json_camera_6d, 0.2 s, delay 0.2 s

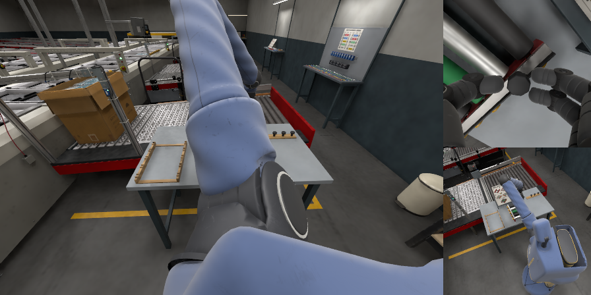R 141 -73 1012, 0 80 60, 74 -41 54, 33, tips 0 -29 158, 15 27 160, -15 27 160. Base. Head -74 37. Camera 654, 0 -80 -60
{"arm": {"position": [0.141, -0.073, 1.012], "rotation": [-0.676, -0.438, 0.593, 0.737, -0.406, 0.540], "gripper": 0.033, "thumb": [0.000, -0.029, 0.158], "index": [0.015, 0.027, 0.160], "middle": [-0.015, 0.027, 0.160]}, "base": [0.000, 0.000, 0.000], "head": [-1.288, 0.640]}

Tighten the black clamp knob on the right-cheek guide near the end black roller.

{"arm": {"position": [0.142, -0.073, 1.011], "rotation": [-0.927, -0.221, 0.303, 0.375, -0.555, 0.743], "gripper": 0.025, "thumb": [0.000, -0.021, 0.156], "index": [0.015, 0.021, 0.158], "middle": [-0.015, 0.021, 0.158]}, "base": [0.000, 0.000, 0.000], "head": [-1.287, 0.640]}
